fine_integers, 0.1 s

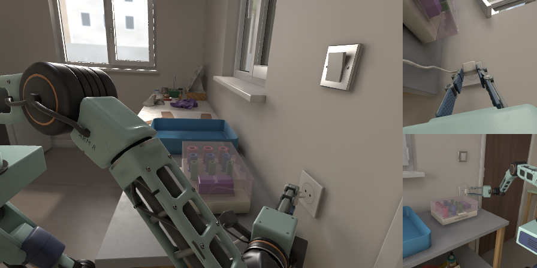R 751 -69 122, 59 80 -3, 1 3 100, 39. Base. Camera 504 -469 415, 9 94 -32, 100 -8 5
75137,-6903,12232,6112,18837,18270,3862,0,0,0

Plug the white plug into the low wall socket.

76210,-6145,12134,6071,18818,18558,2983,11,-5,-2
